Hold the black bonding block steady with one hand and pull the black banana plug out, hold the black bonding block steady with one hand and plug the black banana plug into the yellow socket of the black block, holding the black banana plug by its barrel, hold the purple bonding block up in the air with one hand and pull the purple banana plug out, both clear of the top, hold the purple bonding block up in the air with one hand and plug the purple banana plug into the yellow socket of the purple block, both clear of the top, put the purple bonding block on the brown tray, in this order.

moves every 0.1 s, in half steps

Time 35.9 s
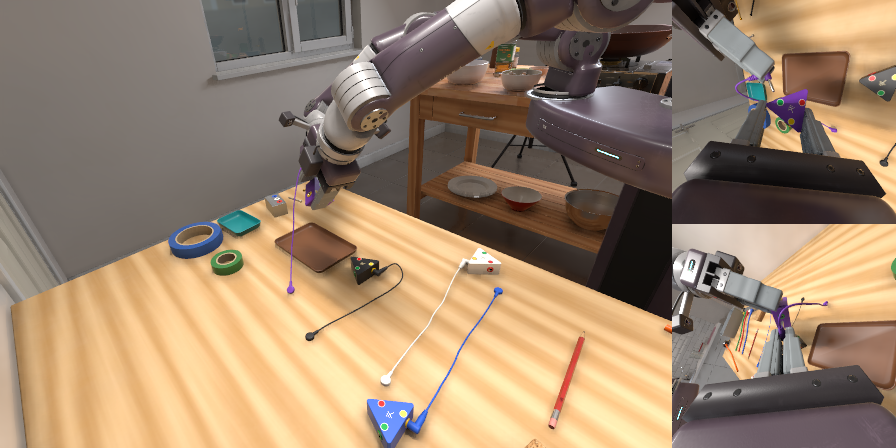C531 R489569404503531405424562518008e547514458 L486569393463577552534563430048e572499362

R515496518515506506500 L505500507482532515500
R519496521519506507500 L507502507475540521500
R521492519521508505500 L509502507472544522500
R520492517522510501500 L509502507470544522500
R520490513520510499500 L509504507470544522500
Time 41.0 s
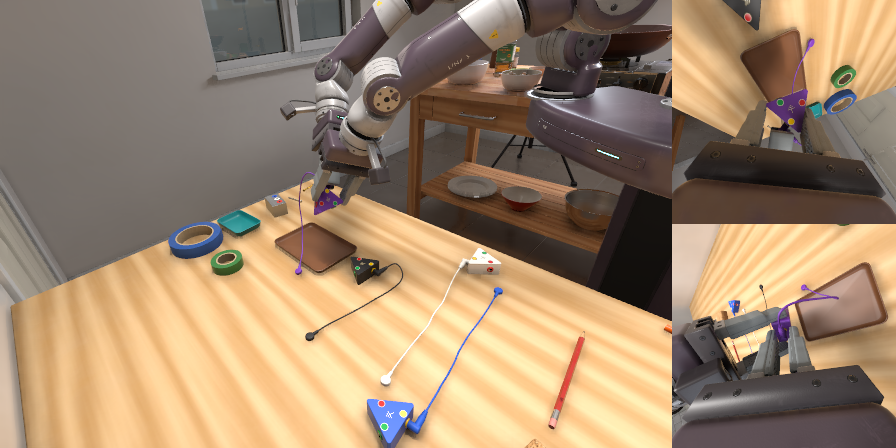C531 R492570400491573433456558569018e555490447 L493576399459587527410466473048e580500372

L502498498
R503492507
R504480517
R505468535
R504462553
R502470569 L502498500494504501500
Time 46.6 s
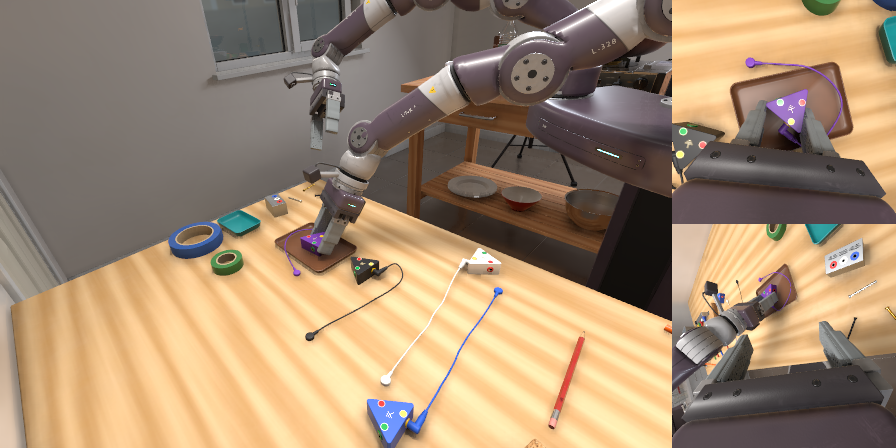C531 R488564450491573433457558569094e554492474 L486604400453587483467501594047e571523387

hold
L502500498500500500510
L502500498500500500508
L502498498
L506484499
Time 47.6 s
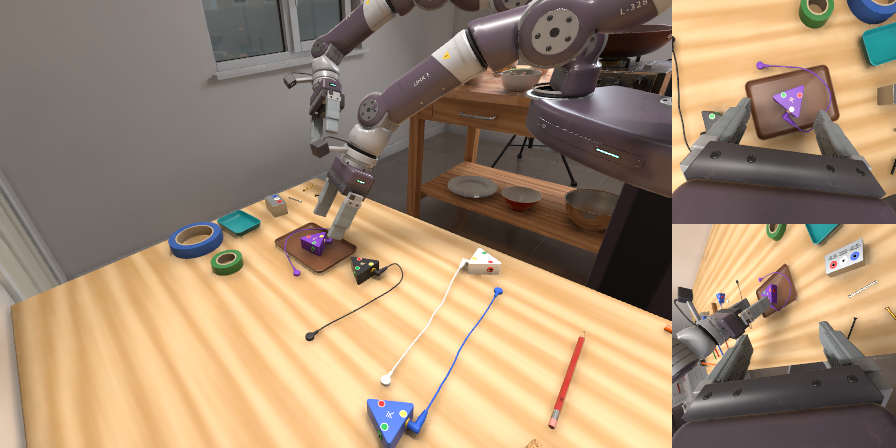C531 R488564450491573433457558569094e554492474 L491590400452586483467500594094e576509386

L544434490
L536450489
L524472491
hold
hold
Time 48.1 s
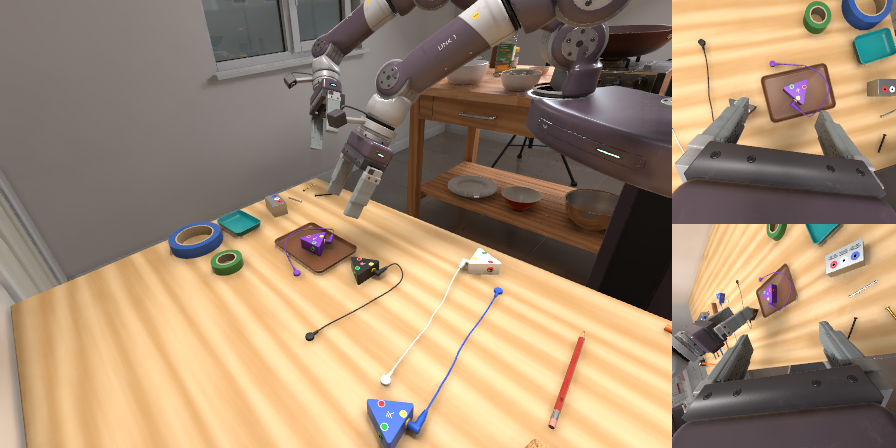C531 R488564450491573433457558569094e554492474 L498580399453587483467500594093e584499384

hold
hold
hold
hold
hold
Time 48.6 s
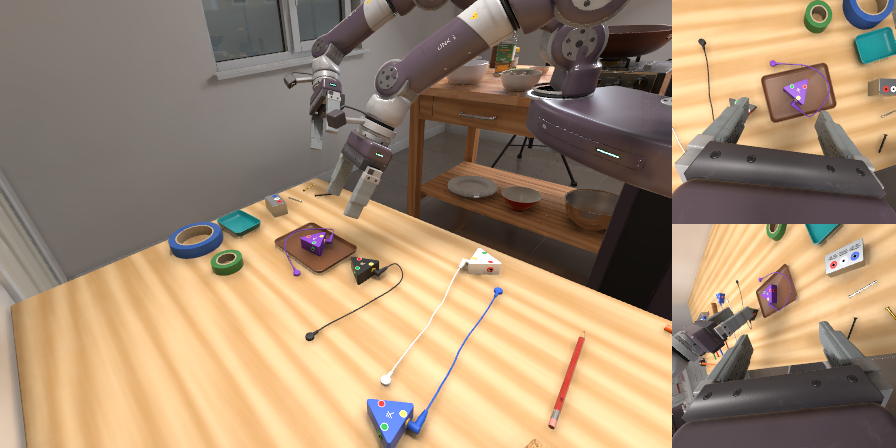C531 R488564450491573433457558569094e554492474 L498580399453587483467501594093e583499384

hold
hold
hold
hold
hold
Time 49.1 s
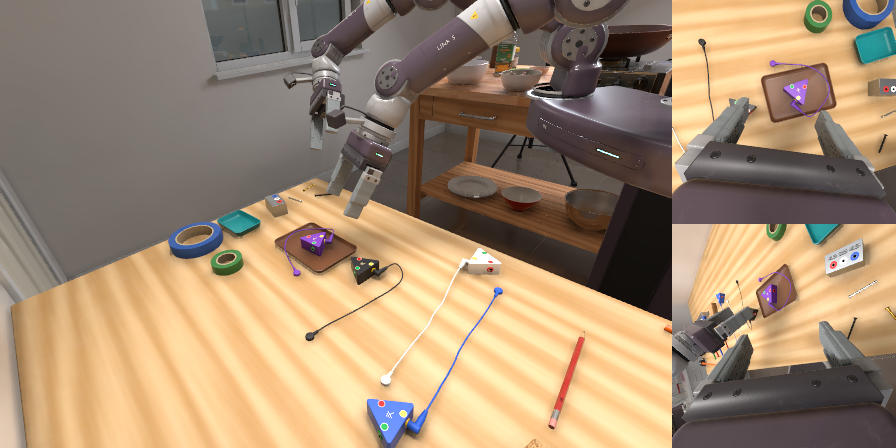C531 R488564450491573433457558569094e554492474 L498580399453587483467501594093e583499384

done
